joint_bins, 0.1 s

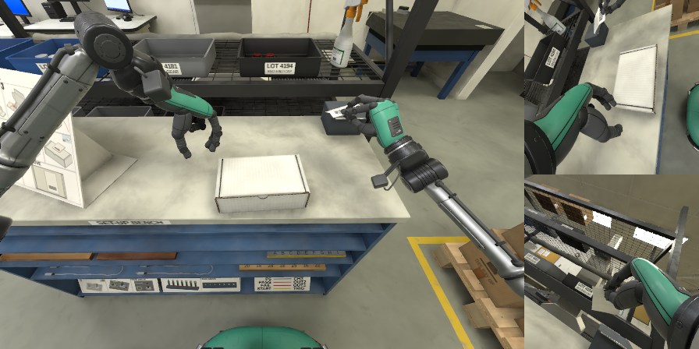R joints 13 45 -14 103 10 17 37, 594 -218 368, 84 46 -29, 24 16 96, 0, tips 15 38 123, 23 47 125, 7 50 124, -10 42 57, -22 41 51. L joints 59 43 -37 114 71 -95 5, 460 135 359, -10 12 -99, -66 73 15, 38, tips 15 -20 124, 24 -73 125, 6 -73 126, -10 -40 66, -21 -40 59. Torso joints 270. Base. Head 0 42. Camera 126 0 642, 67 0 -74, 0 -100 0

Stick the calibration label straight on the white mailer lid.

118 123 132 139 128 124 124 1 128 128 128 128 128 128 128 128 128 128 128 128 128 128 128 128 128 128 128 128 128 128 100 128 128 128 128 128 128 128 128 128 128 128 128 128 128 128 128 128 128 128 128 128
